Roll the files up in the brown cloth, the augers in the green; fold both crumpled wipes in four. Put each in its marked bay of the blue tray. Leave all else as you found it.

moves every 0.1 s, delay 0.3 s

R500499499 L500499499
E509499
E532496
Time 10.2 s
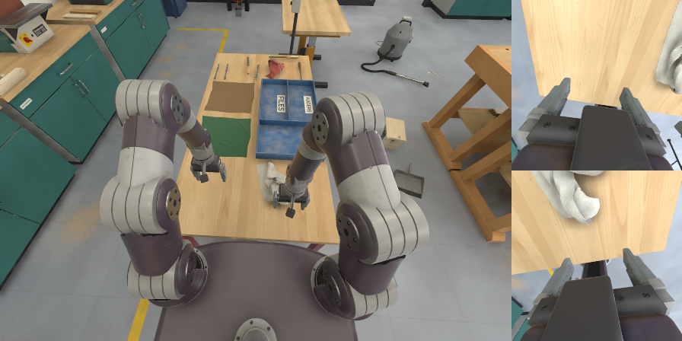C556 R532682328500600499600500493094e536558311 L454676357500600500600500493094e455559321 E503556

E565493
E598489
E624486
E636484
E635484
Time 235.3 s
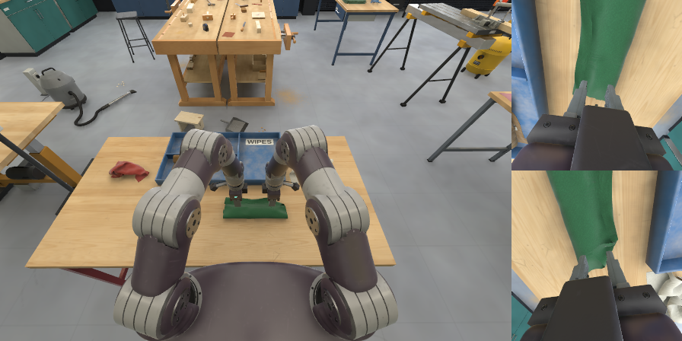C552 R518702363500600500500500600036e527584332 L479702364500600500500500400036e471585330 E500552

R498501496500500500536 L500501496500500500536
R496503494 L501503494
R493506491 L502506492
R491508489 L502507490
R490508488 L502508489
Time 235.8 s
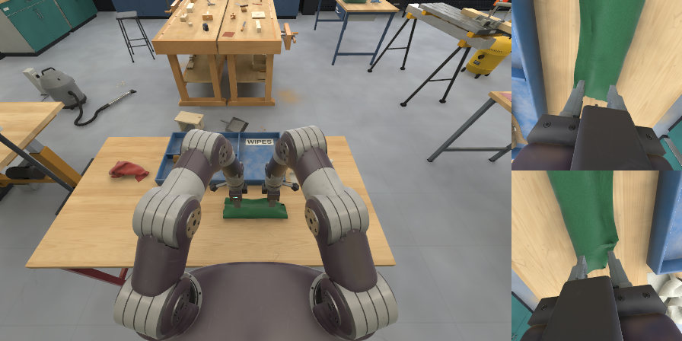C552 R518703362500600500500500600056e527584331 L479703363500600500500500400059e471585330 E500552

R490508488 L503508489
R491509489 L503509489
R492510491 L502510490
R495512494 L501512494
R499513498 L501514498
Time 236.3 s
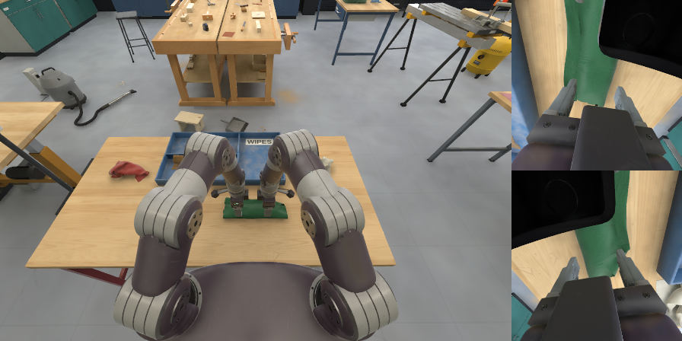C552 R513707357500600500500500600072e522586330 L480707359500600500500500400072e472587329 E500552

R500514499 L501515500
R500514500 L500515499
R500511499 L500512498
R500507499 L500508499501500500500
R500503499
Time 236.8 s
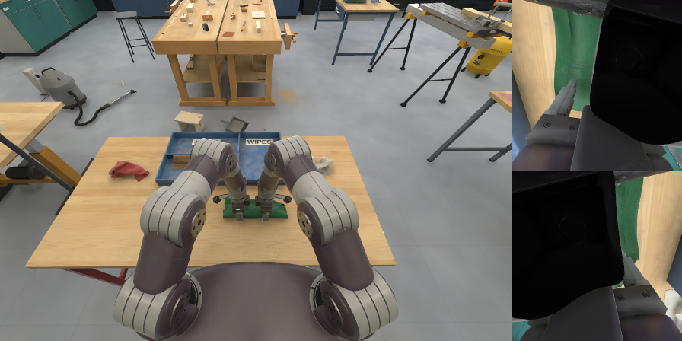C552 R511715355500600500500500600072e520592331 L481715356500600499500499400072e474593331 E500552

hold
hold
hold
R500500499500500500497 L500499500500500500497
hold
R500499499500500500497 L500499499500500500497
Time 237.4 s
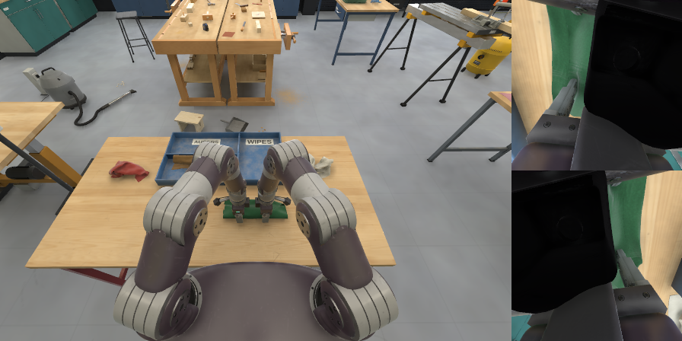C552 R511718355500600500500500600072e520596332 L481718356500600500500500400072e474596331 E500552

hold
R501499499501500500497 L500499499500500500497
hold
R500499499500500500497 L500499499500500500497
hold
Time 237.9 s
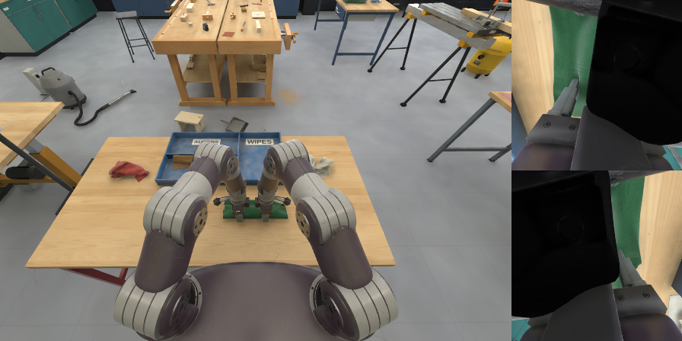C552 R511718355500600500500500600063e520596332 L481718356500600500500500400063e474596331 E500552

R500499499500500500497 L500500499500500500497
hold
R500499499500500500497 L500499499501500500497
hold
R500499499500500500497 L500499499500500500497
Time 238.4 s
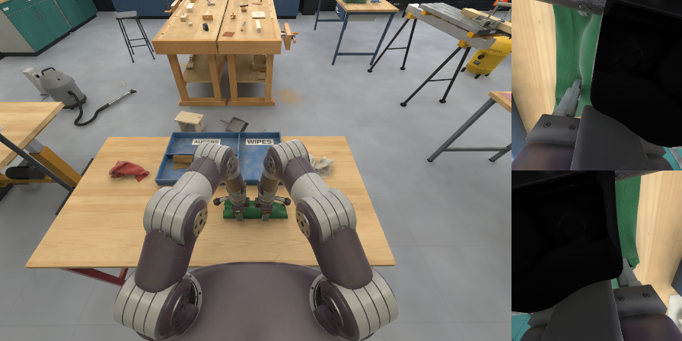C552 R511718355500600500500500600058e520596332 L481719356500600500500500400057e474596331 E500552

hold
R500499499500500500497 L500499499500500500497
hold
R500500499500500500497 L500499499500500500497
hold
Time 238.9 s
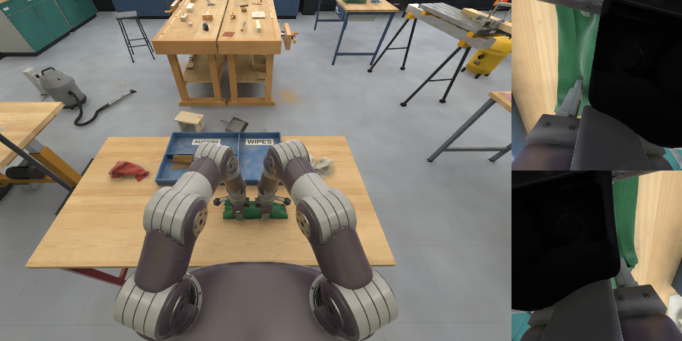C552 R511718355500600500500500600052e520596332 L481718356500600500500500400051e474596331 E500552

R500499499500500500497 L500499499500500500497
hold
hold
hold
hold
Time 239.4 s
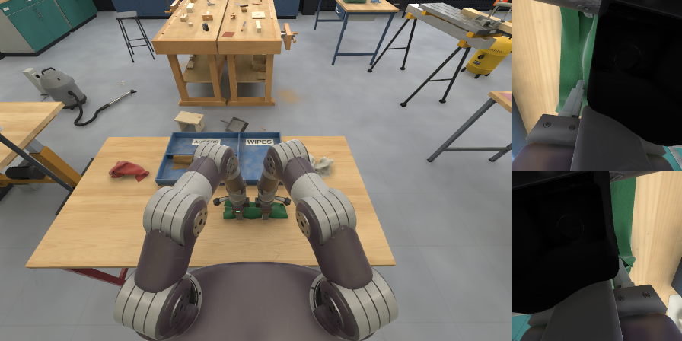C552 R511718355500600500500500600045e520596332 L481718356500600500500500400046e474596331 E500552

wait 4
R500499499500500500496 L500498499500500500496
R500497499 L500497499
R500496499 L500497499
R500496499 L500496499
R500497499500500500496 L500496499
R501497499 L500496499
R501499498 L500497499
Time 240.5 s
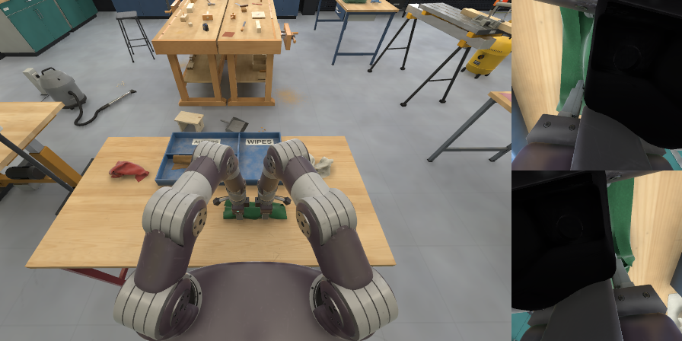C552 R511717355500600500500500600044e520595332 L481718356500600501500501400046e474595331 E500552

R501499499500500500496 L500497499
R500497499 L500496500
R500496499500500500496 L500496500
R500496499 L500496500500500500496
R500496499501500500496 L500496499
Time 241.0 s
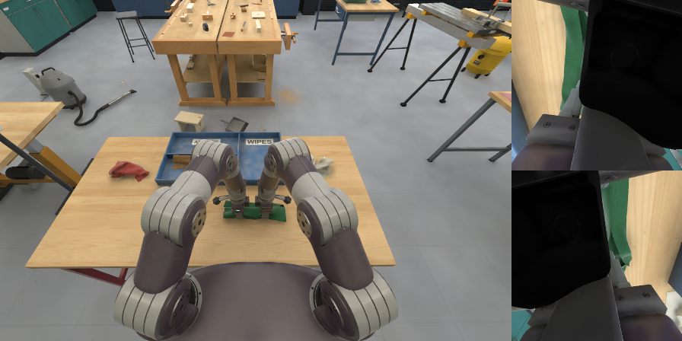C552 R511715355500600500500500600037e520593332 L481716356500600500500500400045e474594331 E500552

hold
R500499499500500500496
hold
R500499499500500500496
hold
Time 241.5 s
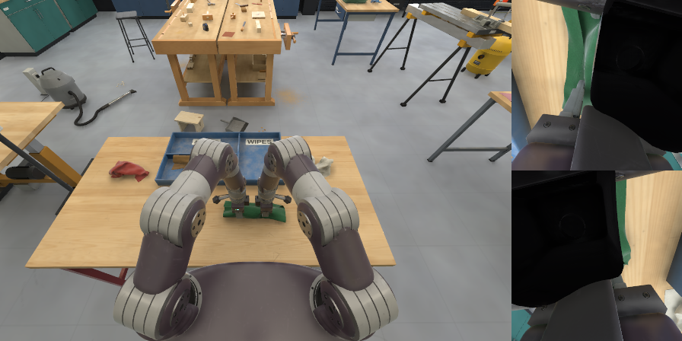C552 R511714355500600500500500600026e520592331 L481715356500600500500500400044e474593331 E500552

R500499499500500500496
hold
R500499500500500500496
hold
hold
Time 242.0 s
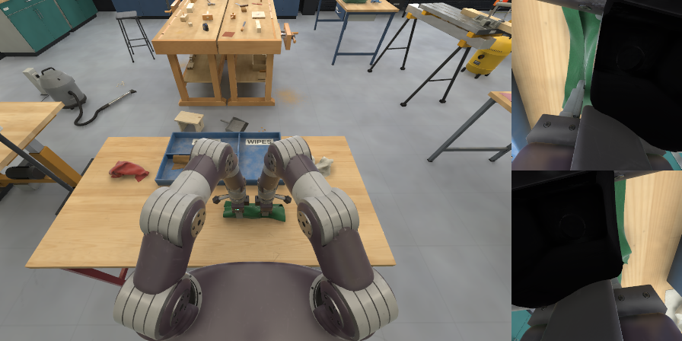C552 R511714355500600500500500600020e520592331 L481715356500600500500500400044e474593331 E500552

hold
R500497499 L501496499
R500494500 L501494499
R500491500 L500491499
R500490500500500500496 L500489499
R500489500 L500488500500500500496
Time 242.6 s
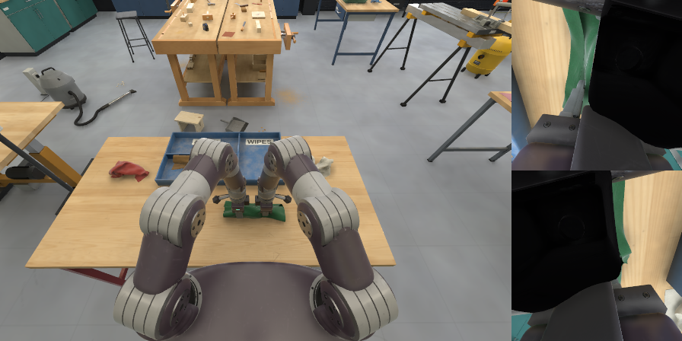C552 R511713355500600500500500600019e520592331 L481714356500600500500500400044e474592330 E500552

R500489500500500500497 L500489501
R501489500 L500489501500500500496
R501490500500500500497 L500491500
L500495499500500500496
hold
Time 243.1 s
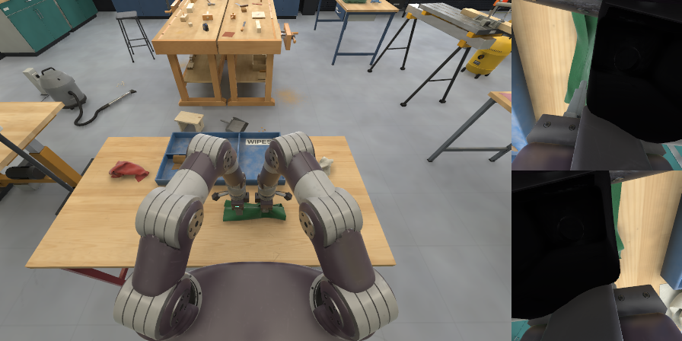C552 R511708356500600500500500600010e520588330 L481709357500600500500500400033e473588329 E500552

L500499499500500500496
hold
L500499499500500500496
hold
L500499499500500500496
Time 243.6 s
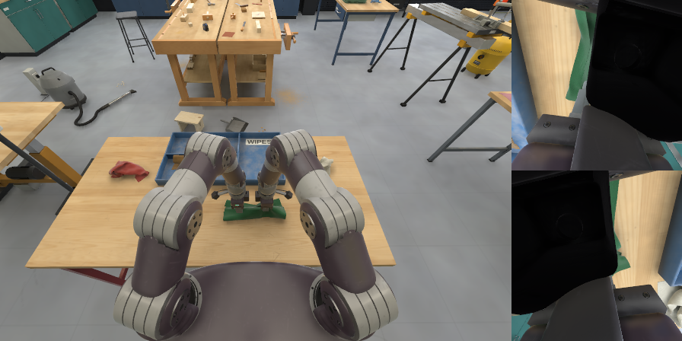C552 R511707356500600500500500600008e521586330 L481707357500600500500500400025e473586329 E500552

hold
L500499499500500500496
hold
L500500499500500500497
hold
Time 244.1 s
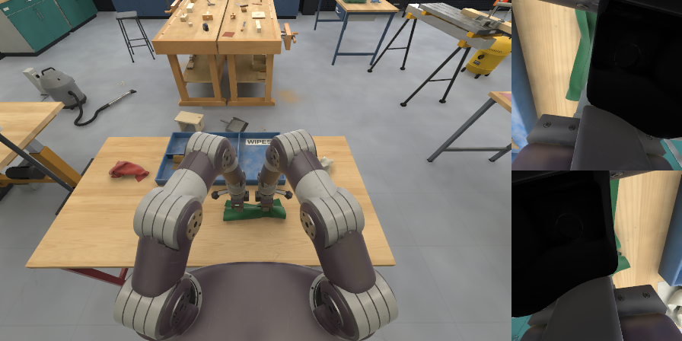C552 R511707356500600500500500600008e521586330 L481707357500600500500500400013e473586329 E500552

L500499499500500500497
hold
L500499499501500500540
R500501499 L501500499501500500540
R501503498 L501500498500500500540
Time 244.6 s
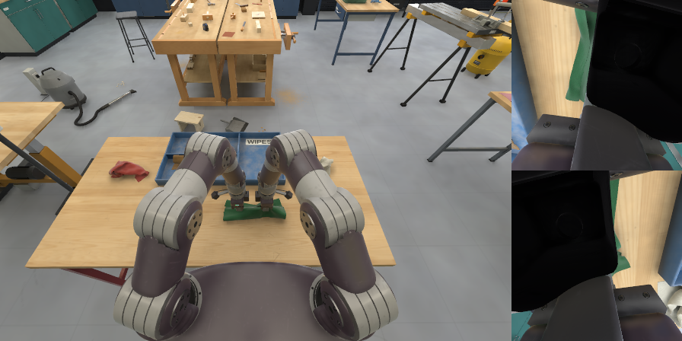C552 R511707356500600500500500600008e521586330 L481707357500600499500499400005e473586329 E500552

R501506498 L501500497500500500529
R502508498 L502501496
R502509498 L502501496
R502508498 L502501496
R501507498 L502501497
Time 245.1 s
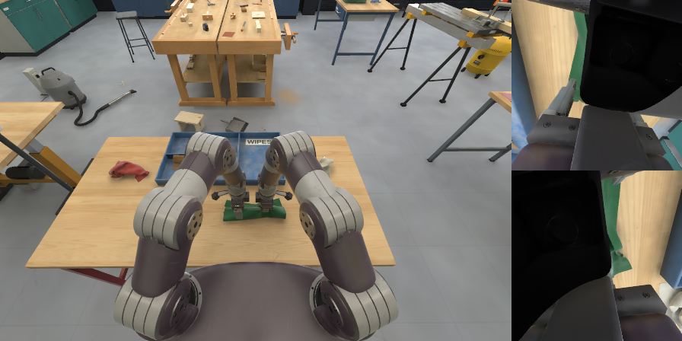C552 R511709356500600500500500600008e521587330 L481707356500600500500500400074e473586329 E500552

R501505498
R500502499 L501500498
R500500499
hold
hold
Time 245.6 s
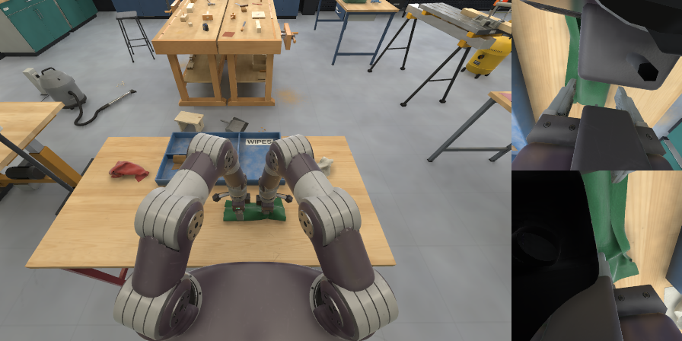C552 R512713355500600500500500600008e521591331 L482708355500600500500500400074e474587328 E500552

R501498499500500500540
R502497499500500500540 L500500499
R503496500500500500540 L500501498
R503495500500500500526 L500502498
R502495499
R502496498 L500501499
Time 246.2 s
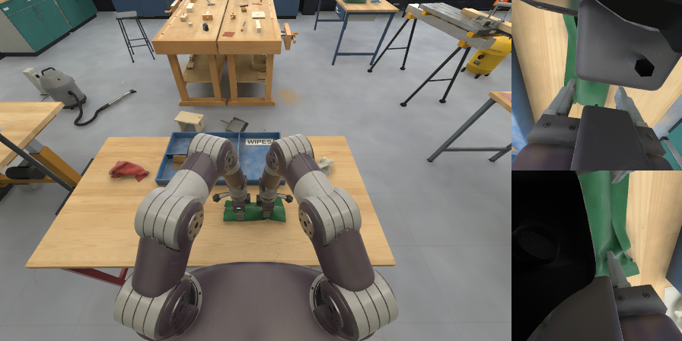C552 R512712355500600500500500600048e521590331 L482708355501600500500500400074e474587328 E500552

R502496499 L500501499
R502496499 L500501499
hold
R501499499
hold
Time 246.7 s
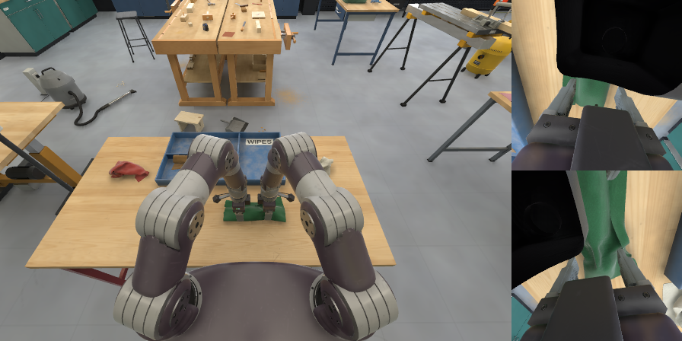C552 R514710355500600500500500600074e522589331 L482710355500600500500500400074e474588329 E500552

hold
R501499504500500500476 L499500503500500501476
R502499510 L499500508
R504500516 L498500513500500500500
R506500520 L498499517
R506500522 L498499519
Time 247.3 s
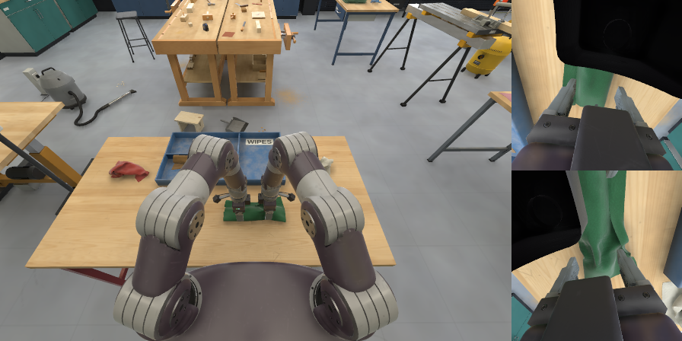C552 R514710356500600500500500600060e523588331 L482710355500600500500500400069e474588329 E500552

R506499522 L497500519
R505499522 L497500518
R505501519 L498500517
R503504512 L499504510
R501508503 L500508503
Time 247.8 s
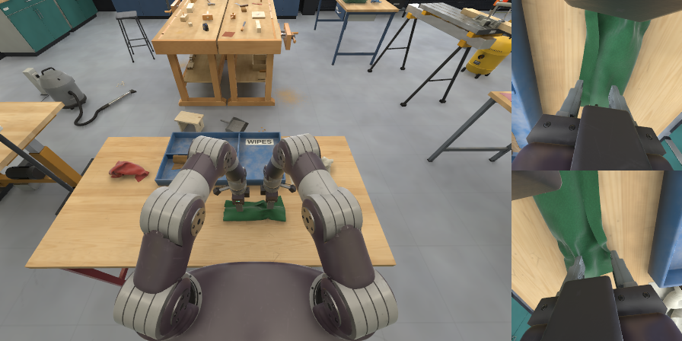C552 R517710367500600499500501600050e526592334 L481710364500600500500500400050e472592332 E500552

R500510499 L500510499
R500510498 L500510498
R500509499501500500500 L500509499
R500509500 L500509499
R500508499 L500508499
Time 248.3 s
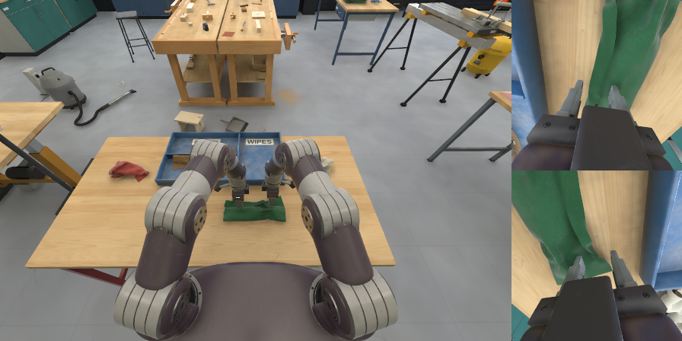C552 R518714372500600499500501600050e527598336 L480714369500600500500500400050e472597334 E500552

R500505499 L499510499
R500503500
hold
hold
hold
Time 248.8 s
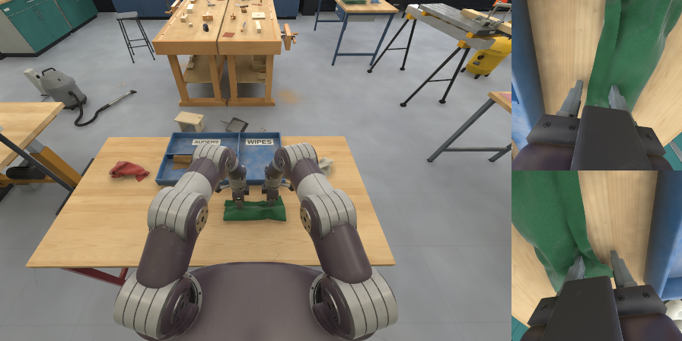C552 R518718373500600500500500600050e527602337 L480716371500600499499499400050e472600335 E500552

L499509500
R500499501 L499509502
R500499503 L500509505
R499500504 L500509507
R499500504 L499509507
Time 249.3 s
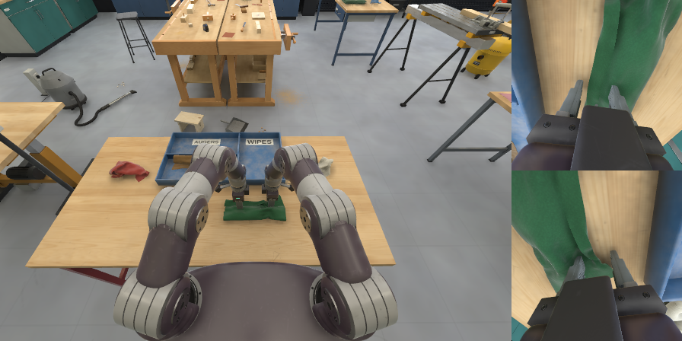C552 R518719373500600500500500600050e527603338 L480716371500600498499498400050e471600336 E500552

R500499503 L499509506
R500499502 L500500507
R500499502 L500497506
R500499502 L500498507
R500500502 L500499507
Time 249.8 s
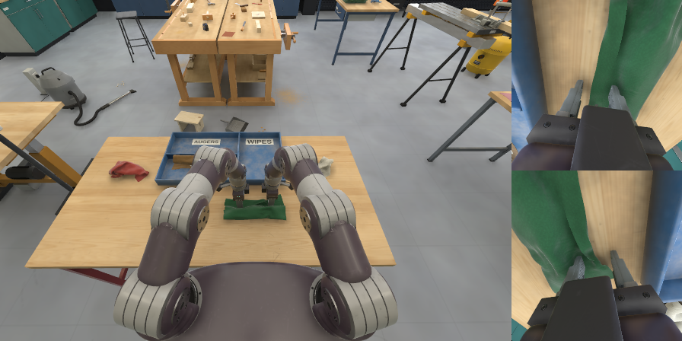C552 R518719374500600499500501600050e528603336 L480719373500600499500499400050e471604335 E500552

R500500502 L500500506
R500499502 L501499506
R500499502 L501499505
L500499504
hold
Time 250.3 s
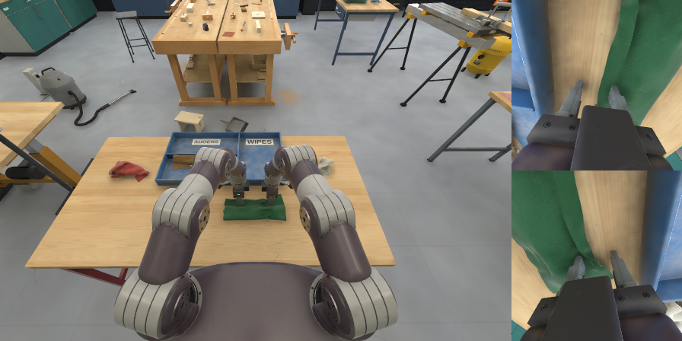C552 R518719376500600500500500600050e528604337 L480719377500600500500500400050e471606336 E500552

hold
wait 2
R500500500 L500500499
R500501500 L500501499
R500501499
hold
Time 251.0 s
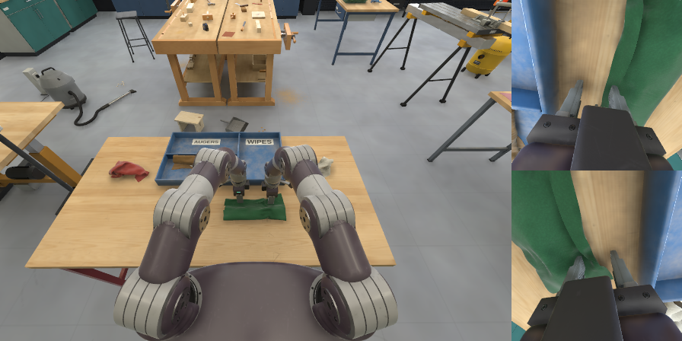C552 R518719376500600500500500600050e528605337 L480719379500600500500500400050e471607336 E500552

hold
R500501500500500500480 L500500501500500500480
R500501502 L500500502
R500501503 L500500502
R500501503 L500500502
R500501503 L500500503
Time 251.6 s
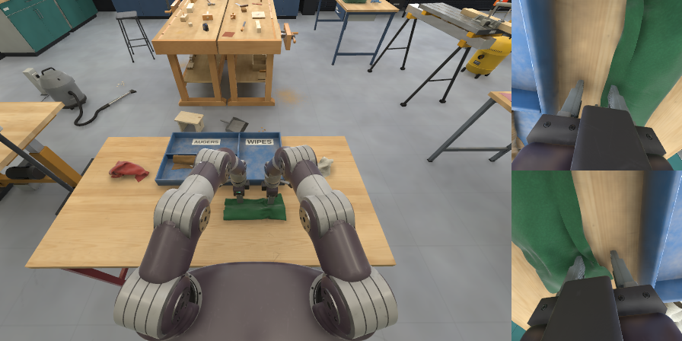C552 R518719377500600499500501600050e528605337 L480719380500600500500500400033e471607337 E500552

R501501503 L500500503
R501501503 L500500503
R500501503 L500500502
R500501503 L500500502
R500501503 L500500503
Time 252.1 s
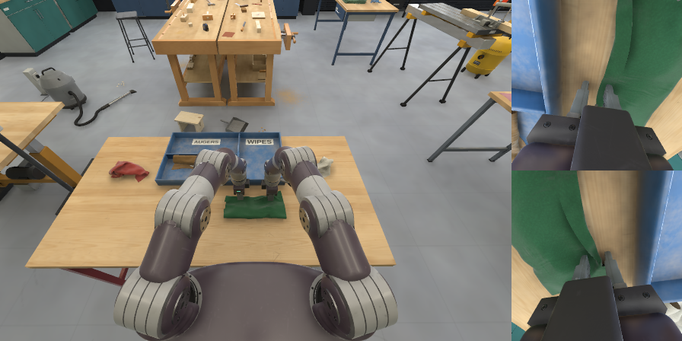C552 R518719379500600499500501600030e528607338 L480719381500600500500500400030e471609337 E500552

R500501503 L500500503
R500501503 L500500503
hold
hold
hold
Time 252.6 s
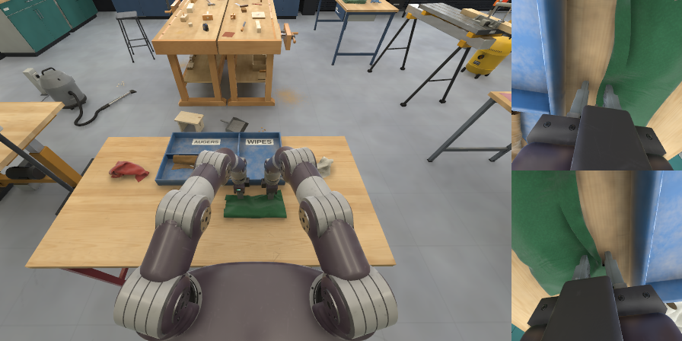C552 R518719381500600499500501600030e528608338 L480719383500600500500500400030e470610338 E500552

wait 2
R501494499 L500493498
R501488498 L500487497
R500484497 L500483497
R500484496 L500484497
R500489497 L500489497
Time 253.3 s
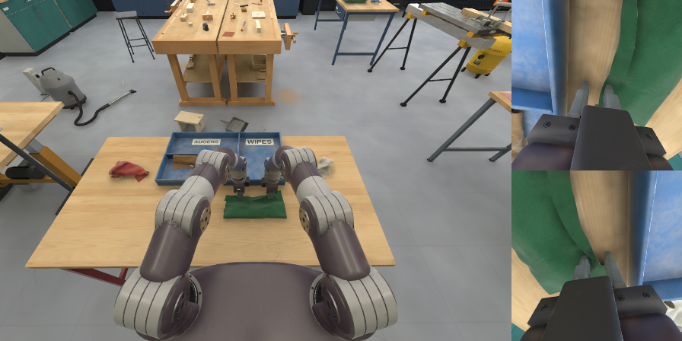C552 R518717381500600500500500600030e528607337 L480717383500600500500500400030e470609337 E500552

hold
hold
hold
R499499494500500500540 L500499494500500500540
R498498487500500500540 L501498487500500500540
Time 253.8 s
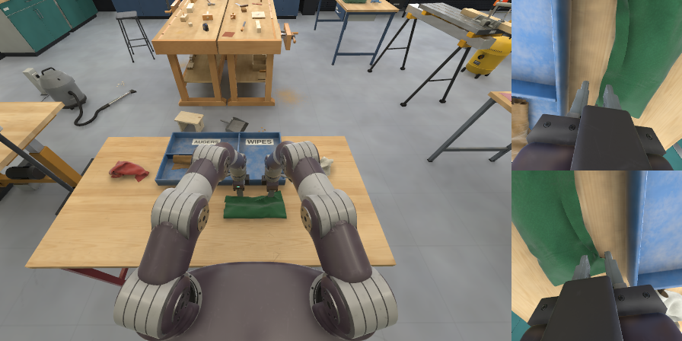C552 R518712380500600500500500600030e528601337 L480712382500600500500500400030e470603336 E500552

R497497481501500500540 L502497480500500500540
R496497477500500500525 L503496476500500500518
R496497474 L503497474
R496497474 L502497474
R496497475500500500500 L502497474
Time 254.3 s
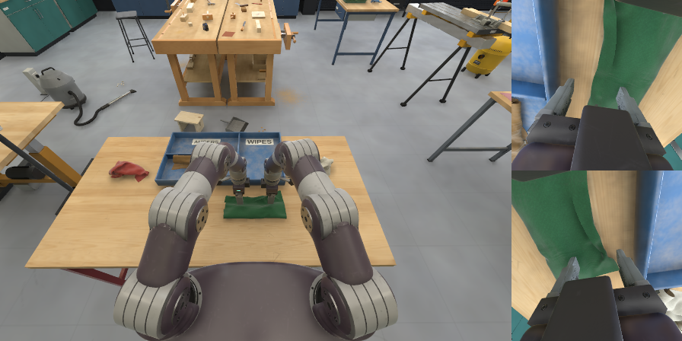C552 R517712374500600500500500600085e527598336 L481712376500600500500500400088e471600335 E500552

R496497475 L503498474
R497500479 L502500479
R498503484 L501503484500500500500
R499507491 L501507490
R499510496 L501510496
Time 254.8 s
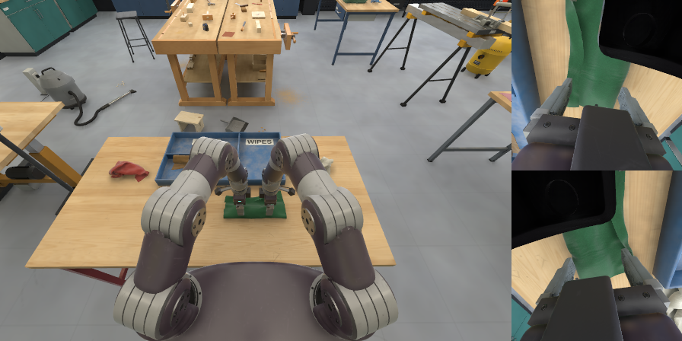C552 R515711361500600500500500600088e524591333 L482711363500600500500500400088e473592331 E500552

R500510498 L500510499
R500508499 L500508499
R500507499 L500507498
R500506499 L500507499
R500505499 L500506499
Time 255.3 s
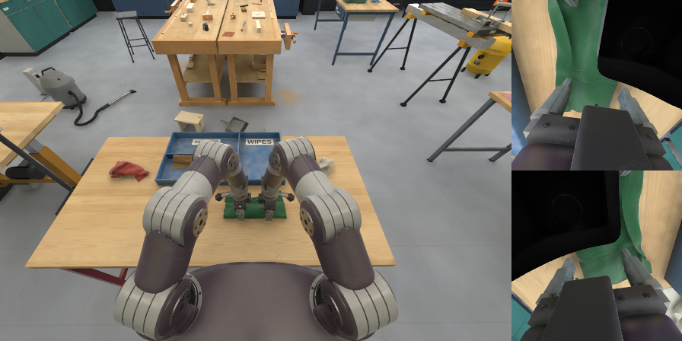C552 R515715358500600500500500600088e523594332 L483715360500600500500500400088e474594331 E500552

R500504500 L500504499
hold
hold
hold
R500499499500500500493 L500499499500500500493
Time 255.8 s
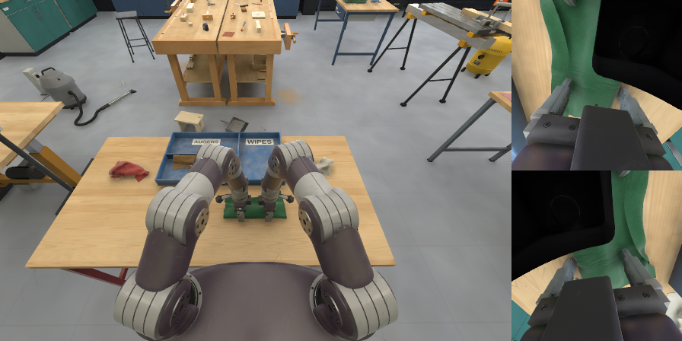C552 R514719358500600500500500600088e523597333 L483719359500600500500500400088e475598332 E500552

hold
L500499500500500500493
R500499499500500500493 L500499499500500500493
L500499499500500500493
R500499499500500500493 L500499499500500500493
L500500499500500500493
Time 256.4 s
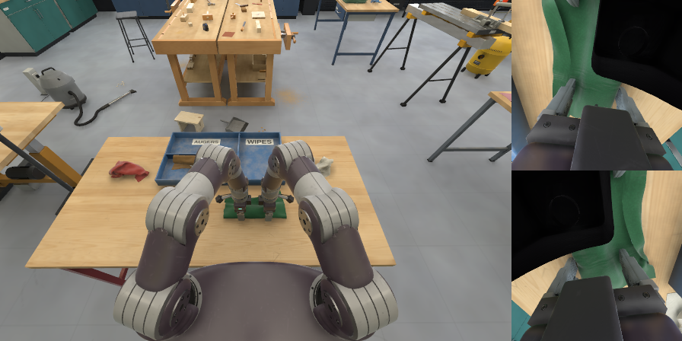C552 R514719358500600500500500600081e523597333 L483719359500600500500500400077e475598332 E500552

R500499499501500500493 L500500499500500500493
L500499499501500500493
R500499499500500500493 L500499499501500500493
L500499499500500500493
R500500499500500500493 L500499500500500500493
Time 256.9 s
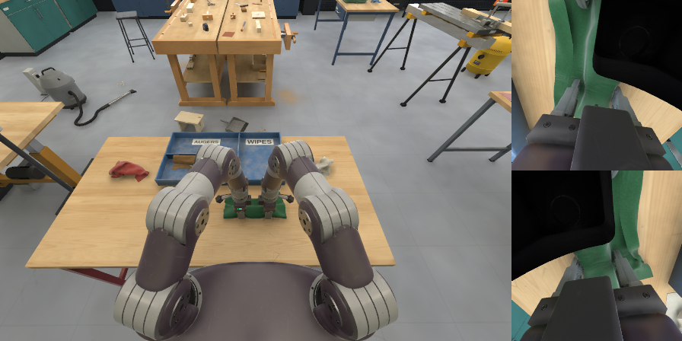C552 R514719358500600500500500600060e523597333 L483719359500600500500500400060e475598332 E500552

L500499500500500500493
R500499499500500500493
L500500499500500500493
R500500499500500500493
hold
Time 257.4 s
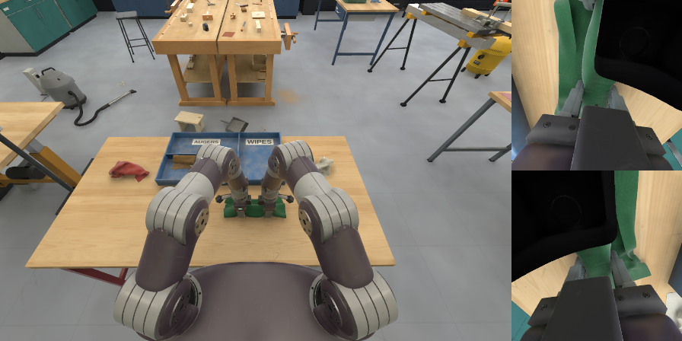C552 R514719358500600500500500600048e523597333 L483719360500600500499500400046e475598332 E500552

R500500499500500500493
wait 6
R500500499500500500490
hold
hold
hold
hold
hold
